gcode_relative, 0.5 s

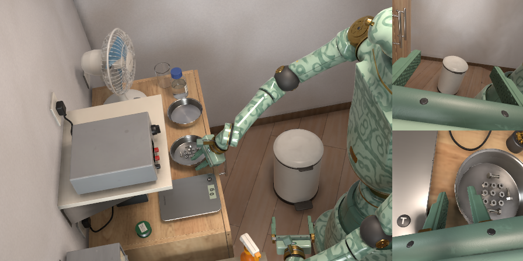R 661 -196 40, 66 -12 -74, 24 -90 36, 32. L 372 89 -7, -20 -97 -10, -98 20 5, 110. Camera 633 874 1440, 0 -66 -75, -98 13 -12

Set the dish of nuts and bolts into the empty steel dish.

T1 G91 G1 X-0.3 Y-0.5 Z0.1 A0.0 B0.0 C0.0 S0.0
